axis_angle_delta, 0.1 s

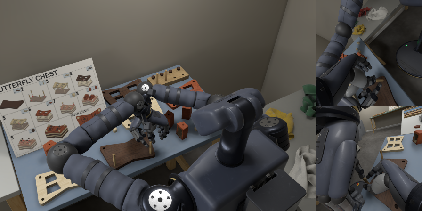R 424 25 77, -80 -4 -60, -1 100 -5, 9, tips 14 26 125, 16 57 127, 7 44 67, -10 42 60, -22 40 54. L 408 -2 109, 3 12 -99, 26 96 13, 29, tips 16 -26 125, 21 -70 125, 4 -70 125, -12 -71 122, -27 -72 109. Base. Camera -297 500 1147, 57 -42 -71, -58 -81 1

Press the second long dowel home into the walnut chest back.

right position: 0.4 -0.1 2.3; rotation: -0.10 -0.95 -0.28 0.1; gripper: 1.6; thumb: 0.1 0.0 -0.1; index: -0.1 1.0 -0.2; middle: 0.0 0.0 0.5; ring: 0.0 0.0 0.4; little: 0.0 0.0 0.3
left position: -1.3 -0.8 2.0; rotation: -0.99 0.16 0.04 0.5; gripper: 3.0; thumb: -0.1 0.2 -0.1; index: 0.0 0.0 0.0; middle: 0.0 0.0 0.0; ring: 0.0 0.0 0.0; little: 0.0 0.0 0.0
base: 0.0 0.0 0.0
